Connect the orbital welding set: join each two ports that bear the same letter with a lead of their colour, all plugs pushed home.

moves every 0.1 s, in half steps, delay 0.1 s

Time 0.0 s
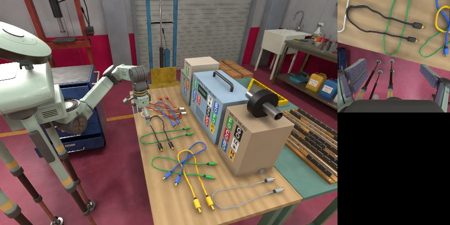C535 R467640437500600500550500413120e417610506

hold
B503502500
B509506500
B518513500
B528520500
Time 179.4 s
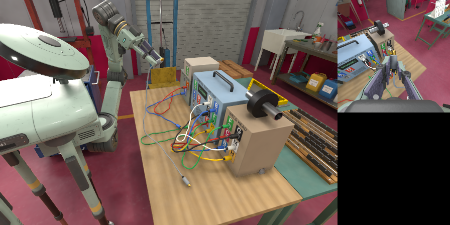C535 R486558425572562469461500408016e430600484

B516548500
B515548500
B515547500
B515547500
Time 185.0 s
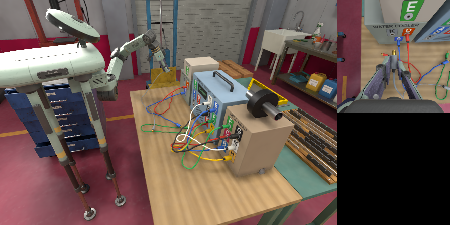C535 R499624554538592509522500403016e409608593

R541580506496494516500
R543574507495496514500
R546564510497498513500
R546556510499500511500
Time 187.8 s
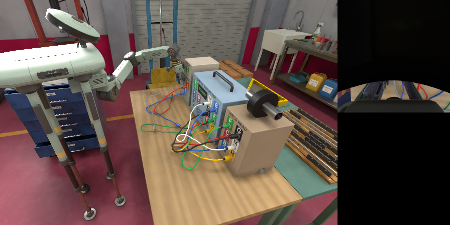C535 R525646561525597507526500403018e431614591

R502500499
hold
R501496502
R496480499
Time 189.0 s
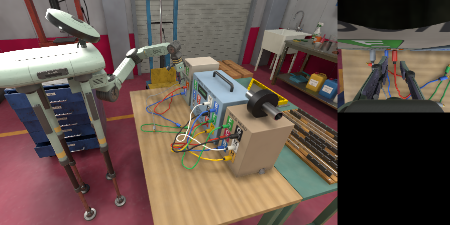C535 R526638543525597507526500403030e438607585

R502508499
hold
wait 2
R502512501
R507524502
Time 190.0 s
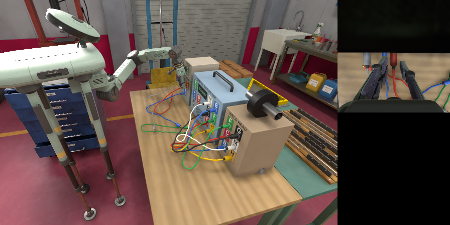C535 R528645543525597506526500403030e439611586

R504516501
hold
hold
R500500500500500500469
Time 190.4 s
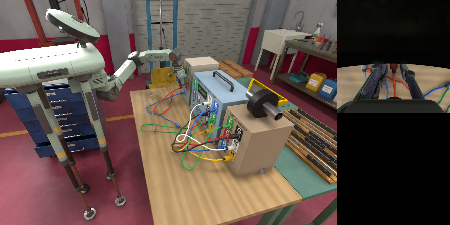C535 R528648543525597506526500403030e439612586

hold
hold
hold
hold
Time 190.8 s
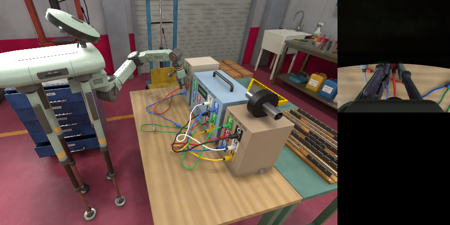C535 R528648543525597506526500403017e439612586

hold
hold
hold
hold
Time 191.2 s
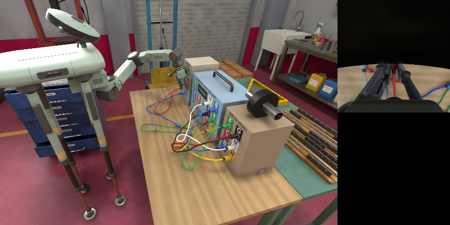C535 R528648543525597506526500403016e439612586

hold
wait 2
R511500503501502498500
R520500507503502495500
R531500508502500491500
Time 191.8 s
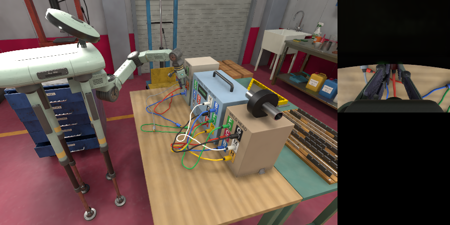C535 R529648544525597507525500403015e440612586

R540502510503500489500
R537502509
R534502510501500489500
R516502504499500496500
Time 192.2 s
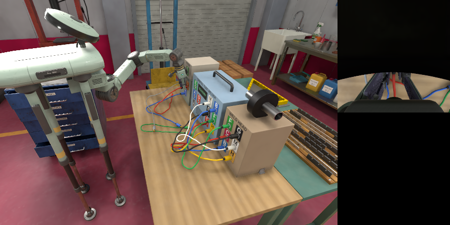C535 R529648544526596508525501403016e440612586

R502500499498500501500
R498500499
hold
hold
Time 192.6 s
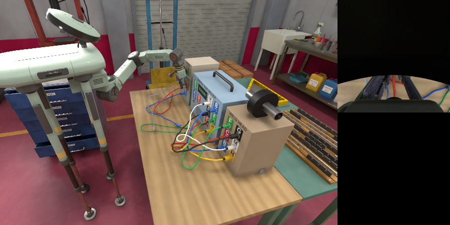C535 R529648544526596507526500403015e440612586

R500500500498500501512
hold
hold
hold
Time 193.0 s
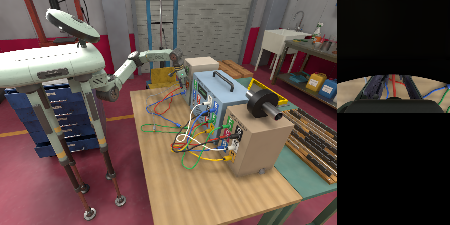C535 R529648544525597506526500403027e440612586

R499496498500500500508
R495478497
R490458494500502500500
R480446480502512499500
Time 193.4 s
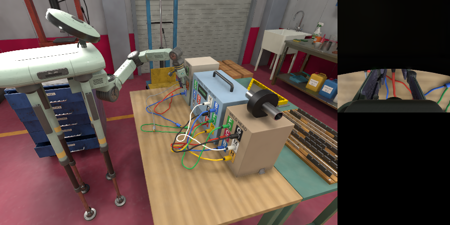C535 R528644543525597506525499403035e439610586

R469450463502524499500
R454472438501538502500
R443498420501546502500
R441518410500550500500
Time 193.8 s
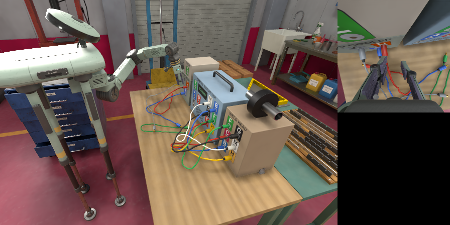C535 R520638532526597501501501400035e438608585

R440528408498552501500
R441536410498552501500
R443538412499552502500
R443540410501552502500
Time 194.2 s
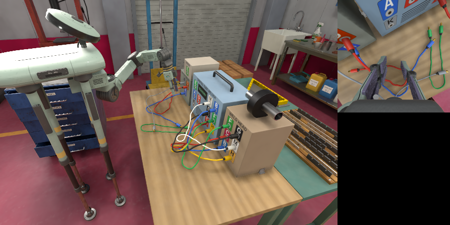C535 R508644513525596492466501406035e441614587

R443540410501552502500
R443540412498550501500
R444540414498550501500
R444540414498552501500
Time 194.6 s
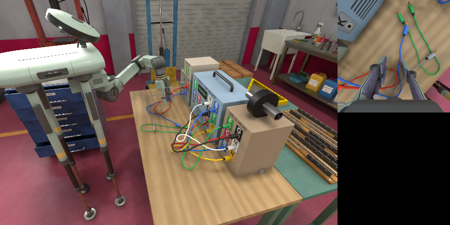C535 R496653494520597483434501425035e449620584

R446538413501550502500
R446538413499550502500
R444540414498550501500e555514456
R450544422498546501500
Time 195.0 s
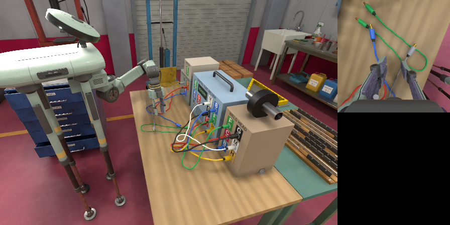C535 R484661476512597477412500453035e460623576

R460546436500538500500
R474546457500524500500
R489538482498510501500
R495524495
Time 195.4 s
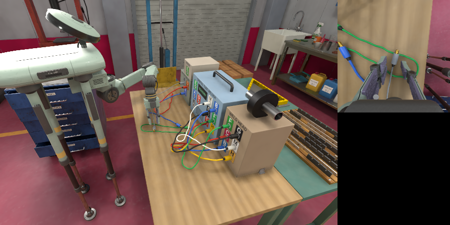C535 R478670467508597476404500471035e467627571

hold
hold
hold
hold
R501512502495498497500
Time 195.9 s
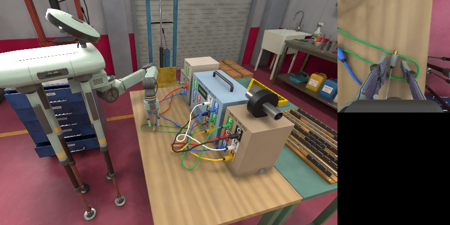C535 R478671467508596475404500471035e467628571

R498524501489498497500
R498528501486498495500
R498524501489500497500
R498514501493500498500
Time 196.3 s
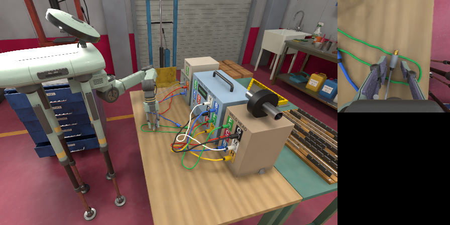C535 R478676467511594468405500470035e463634576

hold
hold
R500500500500500500464
hold
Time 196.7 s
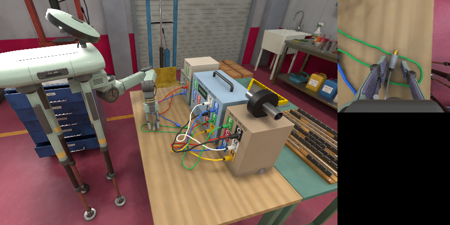C535 R478676467511593466405500470034e463636576

hold
hold
hold
hold
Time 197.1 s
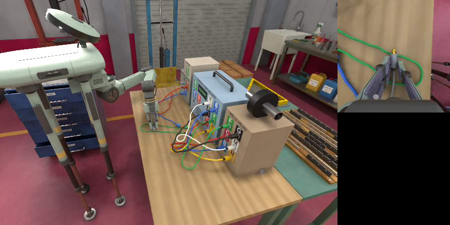C535 R478677467511593466405500470017e463636576

hold
hold
hold
hold
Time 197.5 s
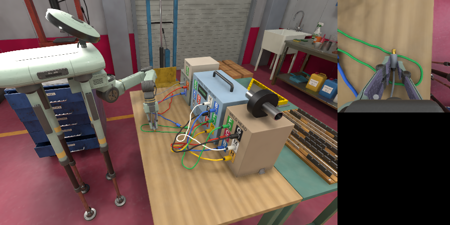C535 R478676467511593466405500470016e463636576

R503478503500496500500
R511458510500490500500
R534454528502470501500
R558466547505448503500
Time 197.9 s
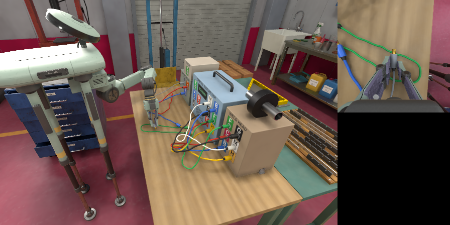C535 R481670470514594468408500461016e461631577

R574478559505436503500
R579486562505432503500
R582490565505430503500
R582490565505430505500
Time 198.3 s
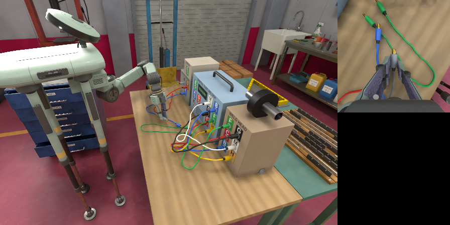C535 R497667482523595480437500423016e456623580

R583490565503428505500
R581490563503430505500
R581490563503430503500
R583490565503428503500
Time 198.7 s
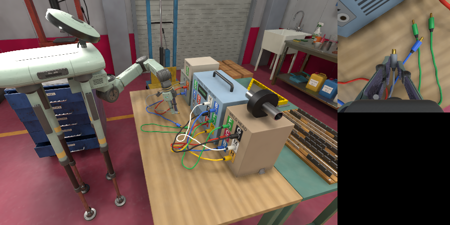C535 R514664496525597495483500402016e455616578

R581490561501434504500
R577492554499444504500
R560498538501464502500
R545502523500480500500
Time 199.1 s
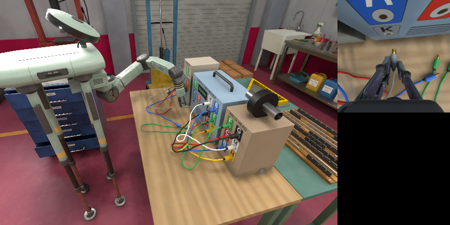C535 R529663507522597505522500403016e459613574

R523502508
R509502502500498500500
hold
hold
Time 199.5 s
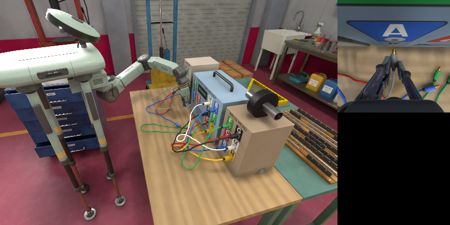C535 R532663508522597506526500403016e460613573

hold
R511498501
R524498504
R531500508501500498500
R531502508503498495500
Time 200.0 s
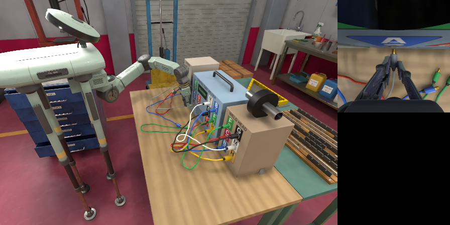C535 R535663509521598506526500403016e461613571

R536504509502500491500
R534504512502500491500
R530502511
R527502509
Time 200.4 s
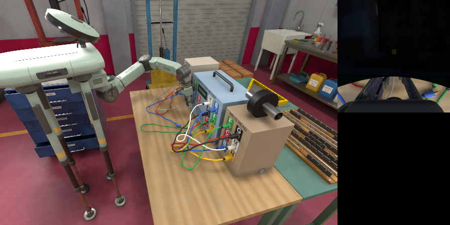C535 R538663510522597507526501403016e462613570

R516502504500500494500
R506502500499500496500
R504502499
R504502501499500498500
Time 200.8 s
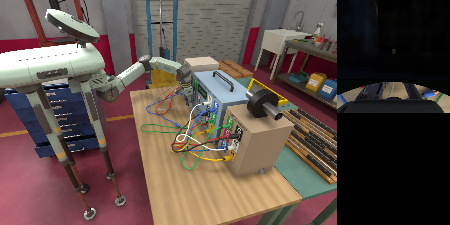C535 R538663510522597506526501403016e462613571

hold
hold
R504502501499500498511
hold
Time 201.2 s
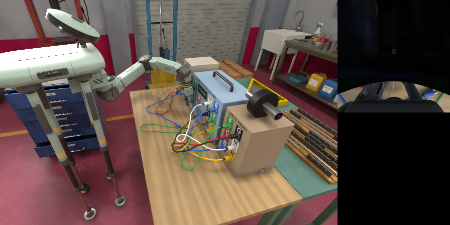C535 R538663510522597506526501403016e462613571

hold
hold
R498496499500500500507
R495480497
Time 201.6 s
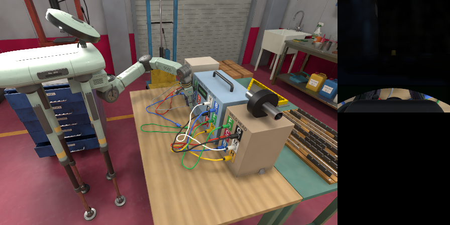C535 R538663510522597506526500403028e462613571

R488462495500504500500
R478454481500520500500
R469462461500540500500
R464484441499554498500
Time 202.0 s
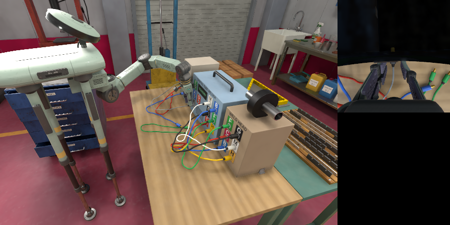C535 R535656507523597504516500401035e461610570

R456502429499564498500
R455516423499566498500
R455524423500568500500
R455530423500568500500
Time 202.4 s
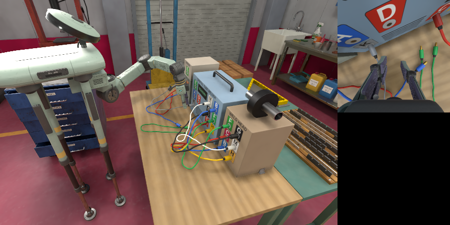C535 R526657492524597493472500404035e463615570

R455534425499568498500
R459540430498562499500
R466546443498550501500
R478546464498532501500
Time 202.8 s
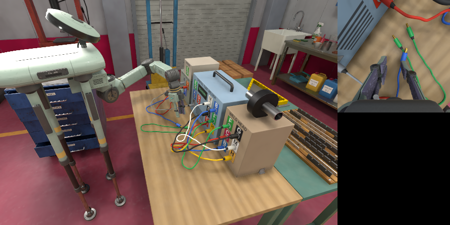C535 R517664477519597483432501427035e468622568

R490538484500514500500
R497522495
R500508500500502500500
hold
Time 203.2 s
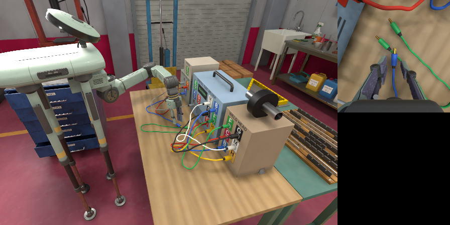C535 R515671474517597481424501435035e469625567

hold
hold
R499512498493502496500
R499524498485506490500
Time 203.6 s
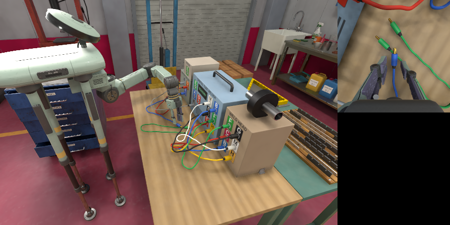C535 R515671474517596480424501435035e469627568

R500528500484506488500
R500520500487506491500
R499512498492504494500
hold
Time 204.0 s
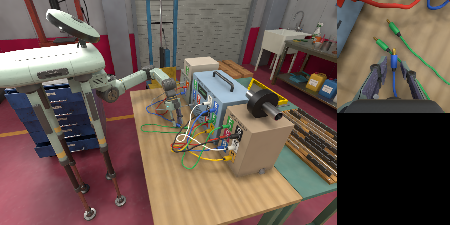C535 R515676474523593470421500438035e465634574

hold
R500500500500500500465
hold
hold
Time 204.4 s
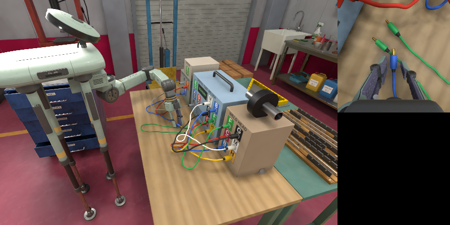C535 R515676473524592469421500439034e465634574

hold
hold
hold
hold
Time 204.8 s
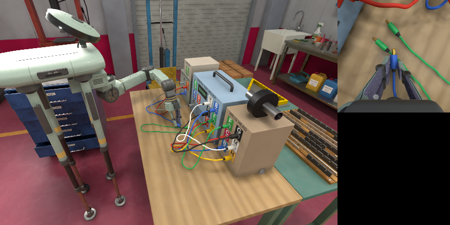C535 R515676473524592469421500439017e465634574

hold
hold
hold
hold
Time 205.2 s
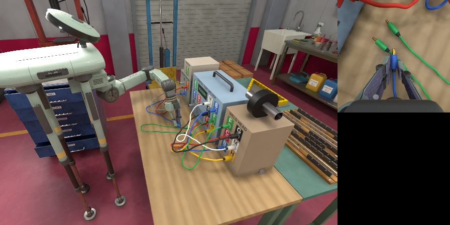C535 R515676473524592469421500439016e465634574

hold
R501480502500498500500
R502458508501492502500
R509442525503474503500
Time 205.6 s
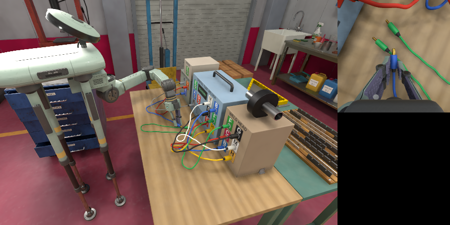C535 R515674474524592470422500438016e465632574

R516440543505456505500
R520442559506442507500
R523450564506436507500
R525454564504434507500
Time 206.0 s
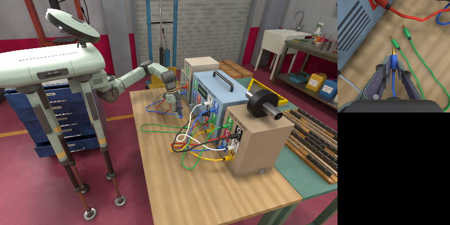C535 R518662483528594481446500416016e461620574

R525454564504434507500
R526454566503434510500e489456490
R526456566503436510500
R529458563500438508500
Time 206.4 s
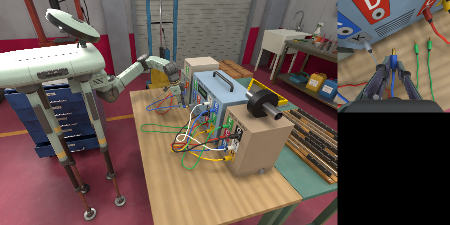C535 R524652497528596497490499401016e458610573

R531464556502446506500
R532478541502462506500
R530492525501480504500
R520498511500492500500
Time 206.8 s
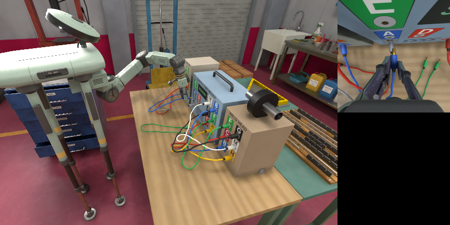C535 R530646507522597506524500403016e459606570

hold
hold
hold
hold
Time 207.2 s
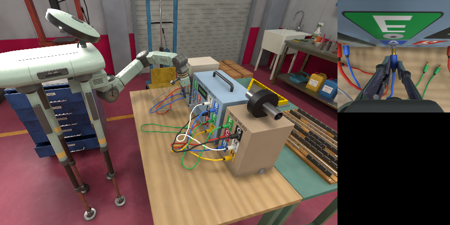C535 R532646508523597506525500403016e459606570

R511500503
R520500507
R527500509
R527500507
